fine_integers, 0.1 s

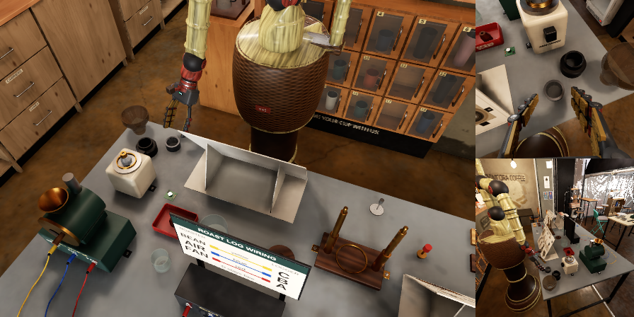R 352 -307 80, 49 -16 -86, -33 -94 -1, 74. Camera 1122 297 1062, -57 -25 -78, -38 92 -2
35234,-30664,7990,29096,-4936,8060,7390

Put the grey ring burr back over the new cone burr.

35643,-30729,7218,29151,-4817,8056,7391
